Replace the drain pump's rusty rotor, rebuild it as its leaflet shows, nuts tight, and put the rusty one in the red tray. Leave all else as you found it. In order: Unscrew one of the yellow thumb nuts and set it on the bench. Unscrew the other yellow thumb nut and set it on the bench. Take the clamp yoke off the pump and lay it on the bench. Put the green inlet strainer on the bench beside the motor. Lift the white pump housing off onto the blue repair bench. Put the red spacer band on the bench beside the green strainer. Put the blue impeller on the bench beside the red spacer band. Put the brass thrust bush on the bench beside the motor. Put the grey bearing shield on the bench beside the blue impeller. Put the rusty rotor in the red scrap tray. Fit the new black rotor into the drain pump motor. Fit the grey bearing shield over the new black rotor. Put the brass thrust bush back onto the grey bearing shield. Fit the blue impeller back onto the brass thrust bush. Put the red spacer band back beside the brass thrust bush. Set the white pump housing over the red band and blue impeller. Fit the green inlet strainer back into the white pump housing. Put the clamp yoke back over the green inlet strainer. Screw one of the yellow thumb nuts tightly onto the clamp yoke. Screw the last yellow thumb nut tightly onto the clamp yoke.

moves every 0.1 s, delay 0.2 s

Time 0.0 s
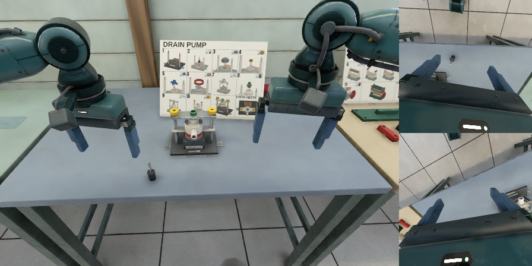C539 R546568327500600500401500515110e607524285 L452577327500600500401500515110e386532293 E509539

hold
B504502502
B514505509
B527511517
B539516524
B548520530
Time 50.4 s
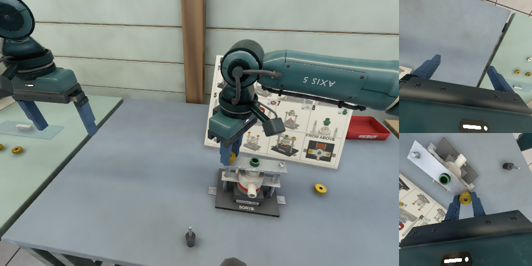C539 R519583330500600500438500421026e586532299 L428569335500600500401500515110e379534283 E509539

hold
R500500499500523500510
R500500499500547500508
R500500500500556500500
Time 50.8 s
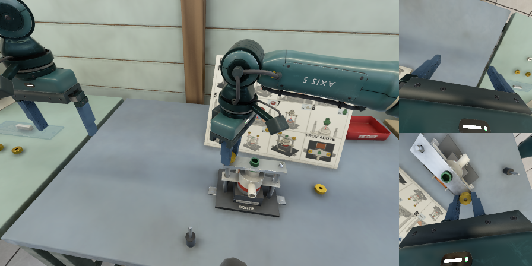C539 R519583330500600500439500421027e586532299 L428569335500600500401500515110e379534283 E509539

R500500501500555500500e499492499
R500500501500555500500
R499500500500556500500
R500500500499556500500
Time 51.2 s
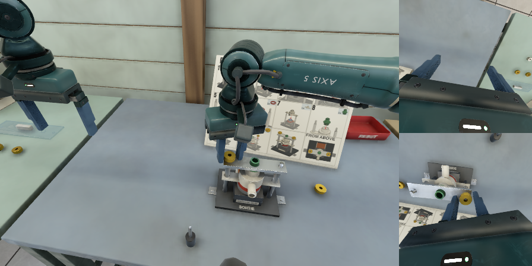C539 R519583330500600500400500491034e586530298 L428569335500600500401500515110e379534283 E509539

R500500500500556501500
R500500500500555500500
R500500500500555500500e499493499
R500500500500555500500
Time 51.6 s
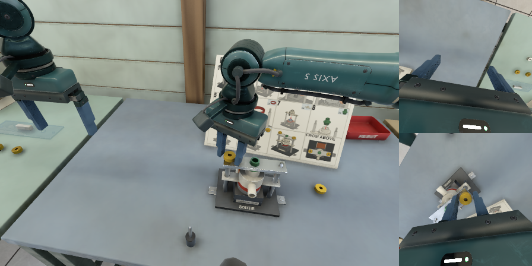C539 R518583330500600500427500568034e586528298 L428568335500600500401500515110e379534283 E509539

R500500500500556500500
R500500500500555500500e499491498
R500500500500556500500
R500500500500555500500
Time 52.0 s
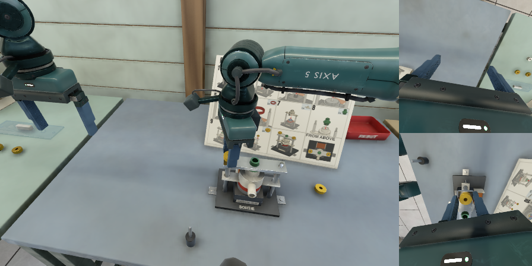C539 R518583330500600500501500600034e586525298 L428568335500600500401500515110e379534283 E509539

R500500500500556500500
R500500500500555500500
R500500500500556500500e498490498
R500500500500556500500
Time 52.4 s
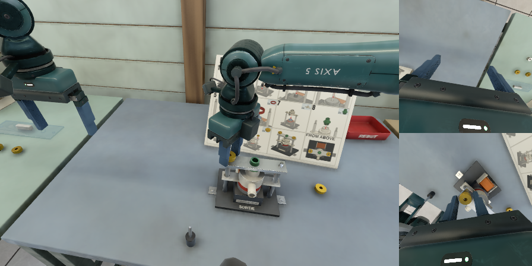C539 R518583330500600500575499566034e585522297 L428568335500600500401500515110e379534283 E509539

R500499500500555500500
R500500500500555500500
R500500500500556501500e496488497
R500500500500555501500
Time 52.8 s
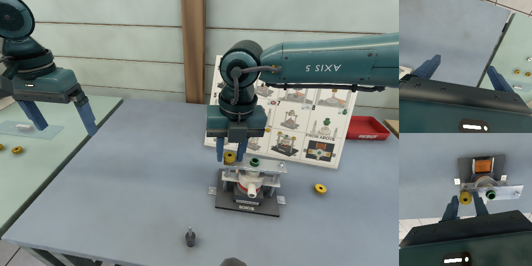C539 R518583330500600500599500489034e584518296 L428569335500600500401500515110e379534283 E509539

R500499500499555500500
R500500500499555500500
R500500500500555500500
R500500499500555500500
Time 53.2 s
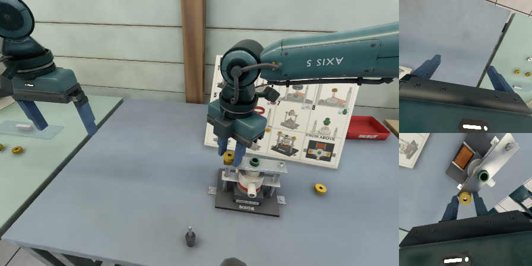C539 R518583330500600500558500419034e583513295 L428568335500600500401500515110e379534283 E509539

R500500500500548500466
R500500500500510500500
R500500501500468500500
R500500500500447500500
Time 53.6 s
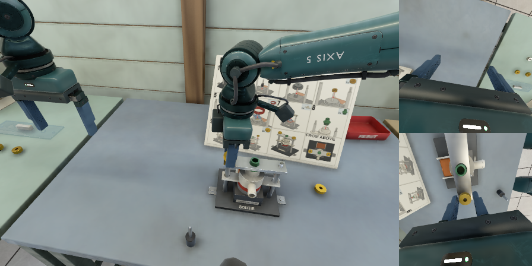C539 R518583330500600500492500400029e581509293 L428568335500600500401500515110e379534283 E509539

R500500500500444500500
R500500500500444500500e503509503
R500500499500444500500
R500500499500444500500
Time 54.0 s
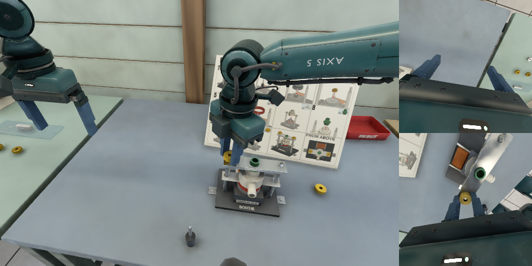C539 R518583330500600500562500422026e583513295 L428568335500600500401500515110e379534283 E509539

R500500499500444500500
R500500499500445500500
R500500499500445500500
R500500499500444500500
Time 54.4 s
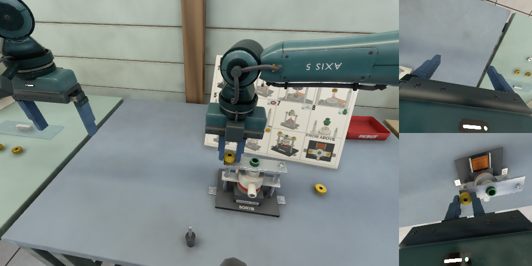C539 R518583330500600500600500494026e584517296 L428569335500600500401500515110e379534283 E509539

R500500499500444500500
R500500499500445501500e502506501
R500500499500445501500
R500500499500444500500
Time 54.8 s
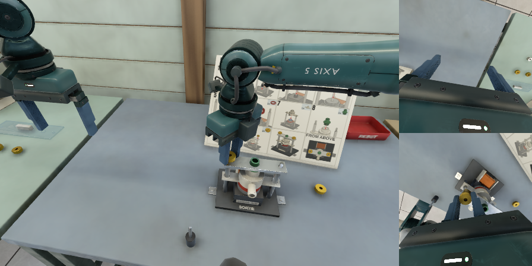C539 R518583330500600500572500570026e585522297 L428569335500600500401500515110e379534283 E509539

R500500499500445500500
R500500499500445501500
R500500499500445501500
R500500499500444500500
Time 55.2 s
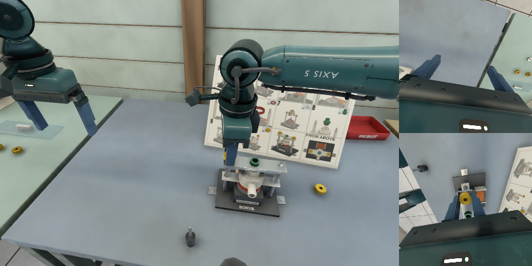C539 R518583330500600500496500600026e586525298 L428569335500600500401500515110e379534283 E509539

R500500499500444500500
R500500500500445500500e501503500
R500500500500445500500
R500500500500445501500
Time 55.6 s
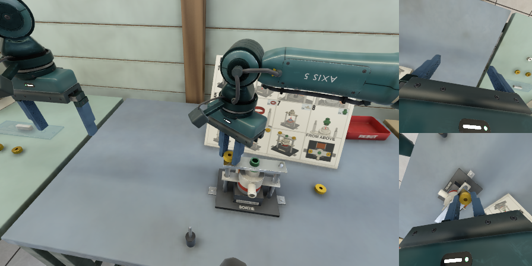C539 R518583330500600500423500564026e586528298 L428569335500600500401500515110e379534283 E509539

R500500499500444501500
R500500499501445500500
R500500500500445501500
R500500500500445501500
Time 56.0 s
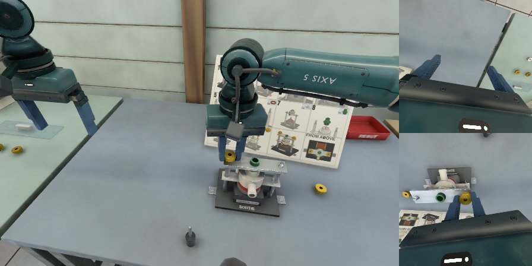C539 R519582330500600500401500486026e586530298 L428568335500600500401500515110e379534283 E509539

R500500500500449500500
R500500499500468500500
R500500499500488501500
Re501495499
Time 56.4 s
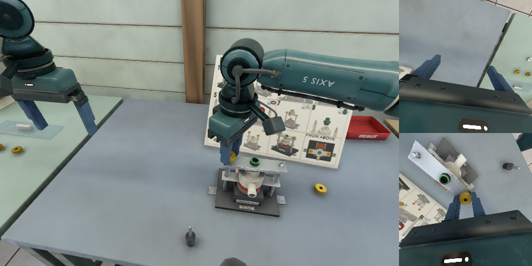C539 R519582330500600500438500421026e586532299 L428568335500600500401500515110e379534283 E509539

hold
hold
R500500499500523500510
R500500499500547500508
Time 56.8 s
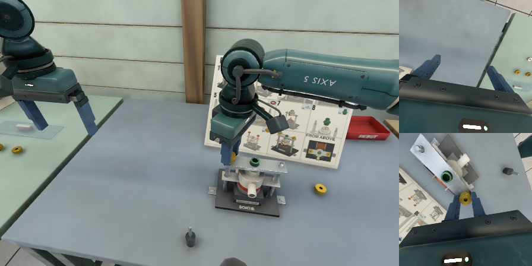C539 R519583330500600500442500419026e587531299 L428569335500600500401500515110e379534283 E509539

R500500500500556500500
R500500501499555501500
R499500501500555501500
R500500500500555500500
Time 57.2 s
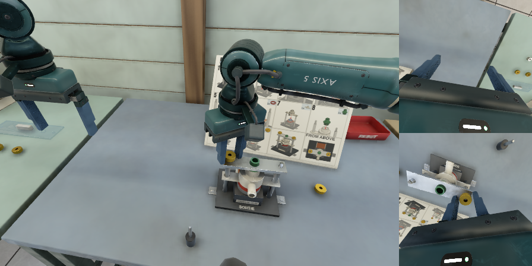C539 R519583330501600500404501471034e586530298 L428569335500600500401500515110e379534283 E509539

R500500499499556500500
R500500500499555500500e499492499
R500500501500555500500
R500499500500555500500
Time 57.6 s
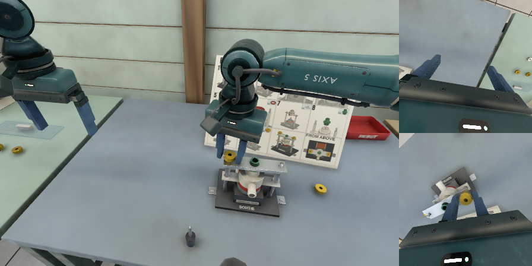C539 R518583329500600500414500552034e586529298 L428569335500600500401500515110e379534283 E509539

R500500499500556500500
R500500500500556500500
R500500500500555500500e499491498
R500500500500555500500
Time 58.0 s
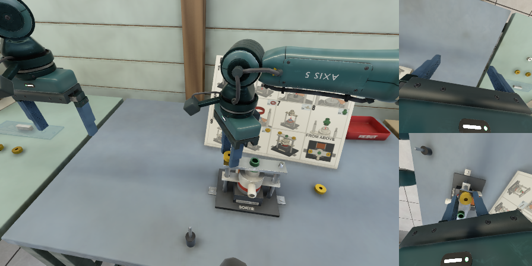C539 R518583330500600500480500598034e586526298 L428569335500600500401500515110e379534283 E509539

R500500500500555500500
R500500500500555500500
R500500500499556500500
R500500500499556500500e497490498
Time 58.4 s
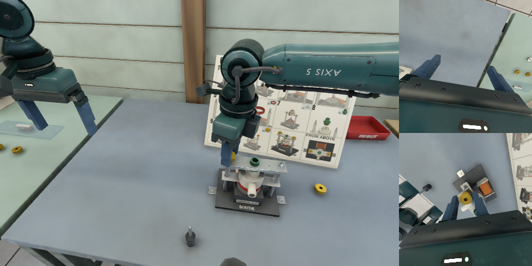C539 R518583330500600500559500581034e586523297 L428568335500600500401500515110e379534283 E509539

R500500501500556500500
R500499500500555500500
R500500500500555500500
R500500500500555500500
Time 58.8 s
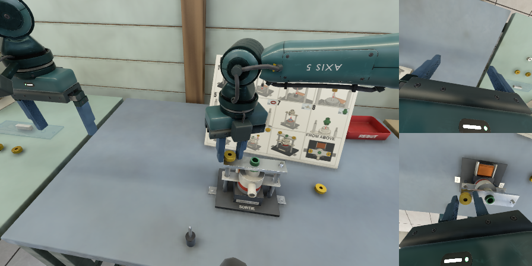C539 R518582330500600500600500510034e585519296 L428568335500600500401500515110e379534283 E509539

R500500500500555500500
R500500500499556500500e495487497
R500500500499555500500
R500500500500555500500
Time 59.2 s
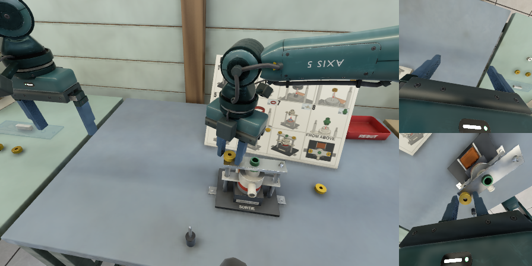C539 R518582330500600500574500433034e584515295 L428568335500600500401500515110e379534283 E509539

R500500500500555500500
R500499500500547500466
R500500500500509500500
R500500500500468500500
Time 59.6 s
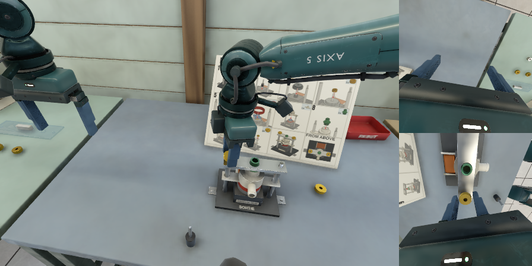C539 R518583330500600500502500400034e582510294 L428569335500600500401500515110e379534283 E509539

R500501500500448500500
R500501500500445500500
R500501500500444500500
R500501500500444500500
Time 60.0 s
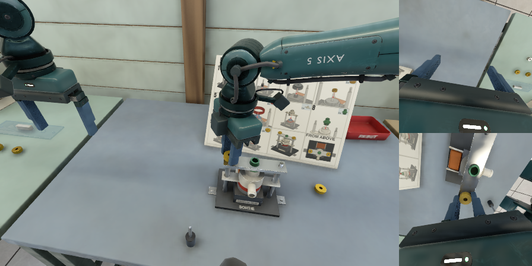C539 R518582330500600500545500411026e582512294 L428568335500600500401500515110e379534283 E509539

R500501500500444500500
R500501500501444500500e502507502
R500501500501444500500
R500501500500445500500
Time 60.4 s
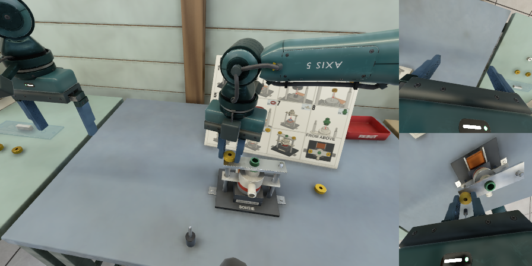C539 R518582330500600500596500474026e584517296 L428569335500600500401500515110e379534283 E509539

R500501500500445500500
R500501500500445500500
R500501500500444500500
R500501500501444500500
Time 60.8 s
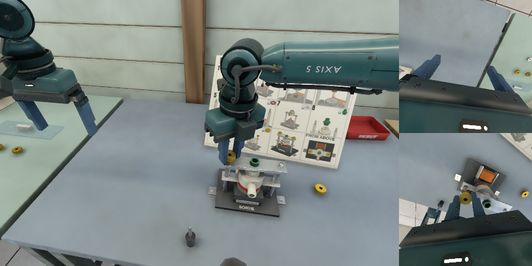C539 R518582330500600500585500553026e585520297 L428569335500600500401500515110e379534283 E509539

R500501500501445500500
R500501500500445500500
R500501499500445500500e502504500
R500501499500444500500
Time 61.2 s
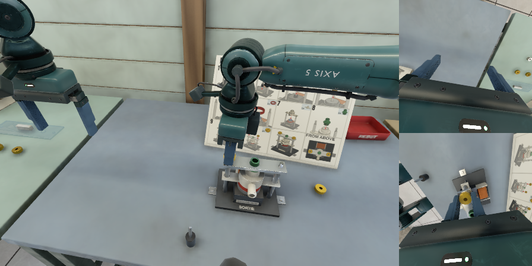C539 R519582330500600500517500599026e586524297 L428569335500600500401500515110e379534283 E509539

R500501499500444500500
R500501499500444501500
R500501499500444500500
R500501499500445500500
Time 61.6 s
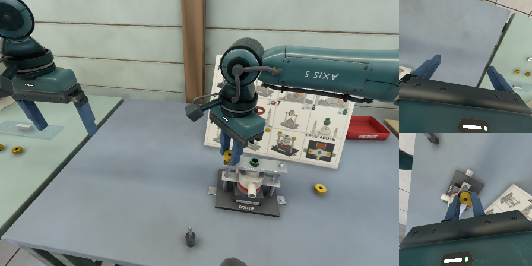C539 R519582330500600500438500579026e586527298 L428569335500600500401500515110e379534283 E509539

R500501499500445501500
R500501499500444501500
R500501499500444501500e501503500
R500501499500444500500
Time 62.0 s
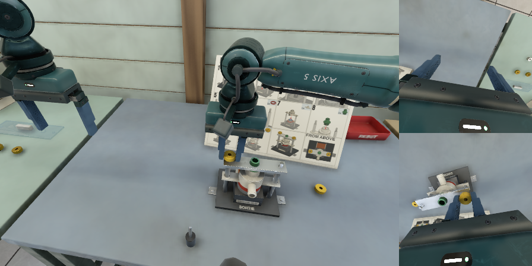C539 R519582330500600500400500507026e586530298 L428569335500600500401500515110e379534283 E509539

R500501499500444500500
R500501499500448500500
R500501499500468500500
R500501499500489500500
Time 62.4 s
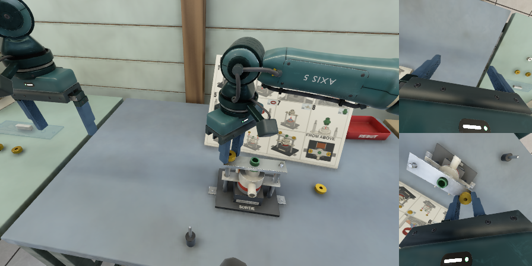C539 R518582330500600500428500431026e586531299 L428568335500600500401500515110e379534283 E509539

hold
hold
R500501499500523500510
R500501499500546500508
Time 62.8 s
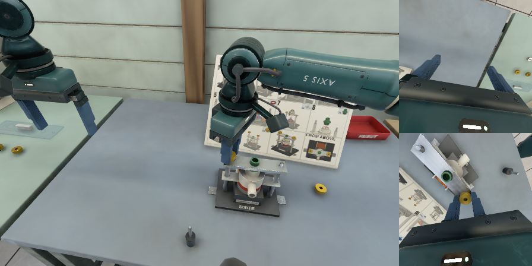C539 R518582330500600500442500419026e586532299 L428568335500600500401500515110e379534283 E509539

R500501499500556500500
R500499500500556500500e500492499
R500499501500555500500
R500500501500555500500
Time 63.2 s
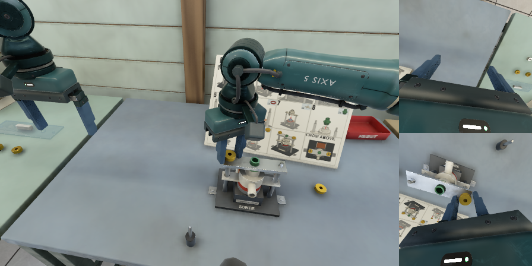C539 R518582329500600500404500471034e586531299 L428568335500600500401500515110e379534283 E509539

R500501500500556500500
R500500500500556500500
R500499500500555500500e500491498
R500499500500555500500
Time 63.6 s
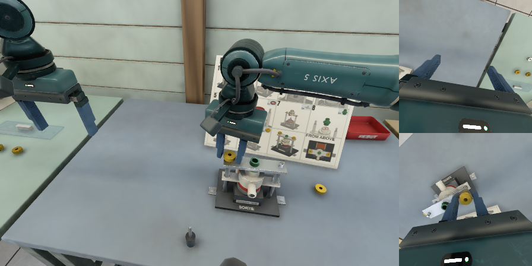C539 R518583330500600500414500551034e586529298 L428569335500600500401500515110e379534283 E509539

R500500500500555500500
R500500500500556501500
R500500500500555501500
R500500500499555500500e500492498
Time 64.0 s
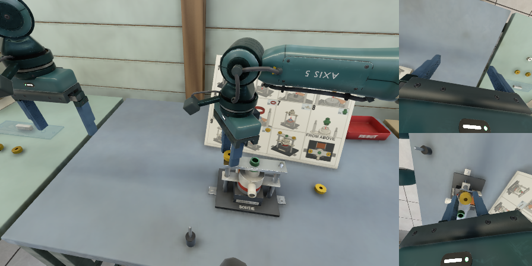C539 R518582330500600500480500598034e586526298 L428568335500600500401500515110e379534283 E509539

R500500500499555500500
R500500500500556500500
R500500499500556500500
R500500500500556500500
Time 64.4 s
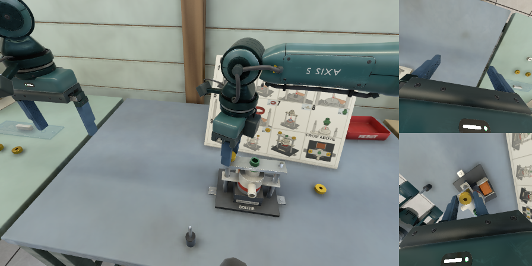C539 R519582330500600500559500581034e586523297 L428568335500600500401500515110e379534283 E509539

R500500500500555500500e497489498
R500500500499556500500
R500500500499556500500
R500500500500555500500
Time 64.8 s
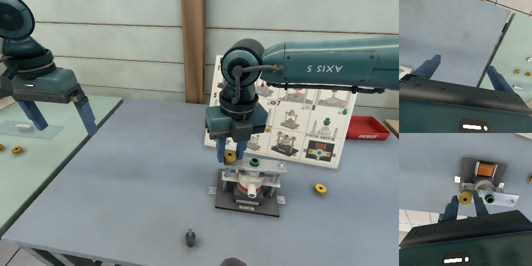C539 R519582329500600500600500510034e585520296 L428569335500600500401500515110e379534283 E509539

R500499501500555500500
R500500500500556500500e496487496
R500500500500555500500
R500500500499555500500
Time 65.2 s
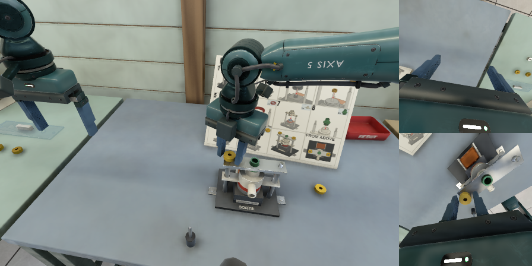C539 R518582330500600500574500433034e584516295 L428569335500600500401500515110e379534283 E509539

R500500500499555500500
R500500500500548500466
R500500500500509500500
R500500500500468500500
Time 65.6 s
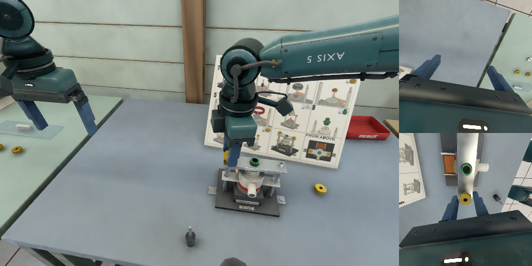C539 R518582330500600500501500400034e582510294 L428568335500600500401500515110e379534283 E509539

R500499500500449500500
R500499500500445500500
R500499500500445500500
R500499499500445500500e503507502
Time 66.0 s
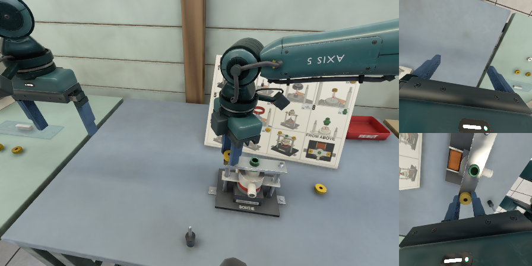C539 R518582330500600500544500410027e583512294 L428568335500600500401500515110e379534283 E509539

R500499499500445500500
R500499499500445500500
R500499499500445500500
R500499499501445500500
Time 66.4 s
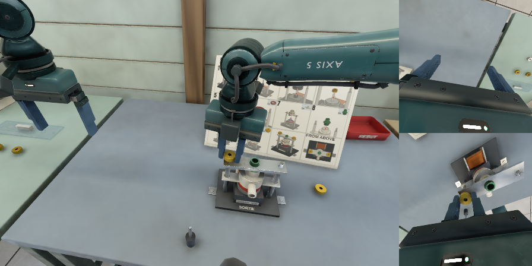C539 R518582330500600500596500472027e584516296 L428569335500600500401500515110e379534283 E509539

R500498499501445500500
R500498499500445500500
R500498499500445500500
R500498499500445500500
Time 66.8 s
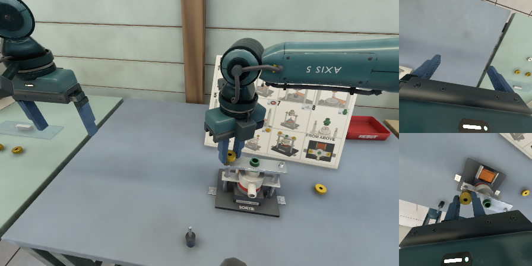C539 R518582330500600500586500551027e585521297 L428569335500600500401500515110e379534283 E509539

R500498499500445500500e500504501
R500498499500445500500
R500498499500445500500
R500498499500445500500
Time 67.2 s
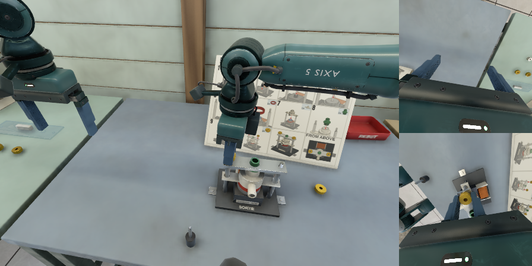C539 R518582330500600500520500598027e586524297 L428569335500600500401500515110e379534283 E509539

R500498499500446500500
R500497499500445501500
R500499500500445500500
R500501500500445500500
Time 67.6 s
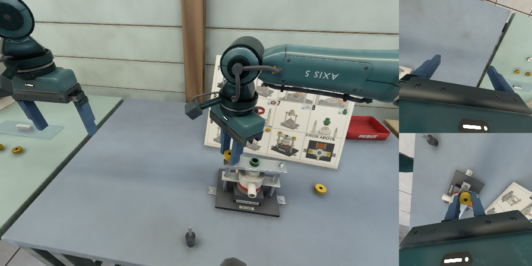C539 R518581330500600500442500581027e586527298 L428568335500600500401500515110e379534283 E509539

R500500500500446500500e501503500
R500500500500446500500
R500500500501446500500
R500500500500449500500
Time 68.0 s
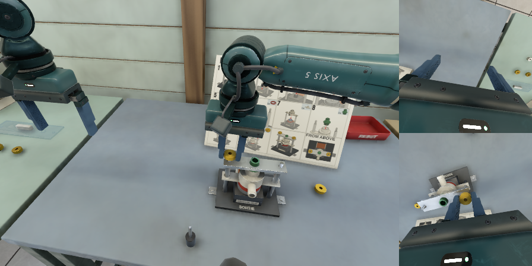C539 R519581330500600500401500512027e586529298 L428569335500600500401500515110e379534283 E509539

R500500500500468500500
hold
hold
hold
